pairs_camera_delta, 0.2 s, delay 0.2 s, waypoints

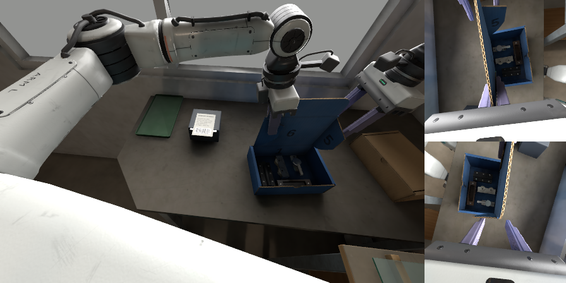R 370 -45 477, -20 56 81, -2 -83 56, 59. L 177 -38 473, 21 56 80, 2 82 -57, 8. Base. Head 17 53. Camera 1272, 0 -61 -80

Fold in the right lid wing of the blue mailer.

R: position x=-54 y=+2 z=-1 rotation rx=-0.6 ry=-0.5 rz=+0.0 grip=-41 | L: position x=+1 y=-1 z=+1 rotation rx=+0.1 ry=-0.6 rz=-0.8 grip=-8 | base forward=+0 left=+0 turn_left=+0.0
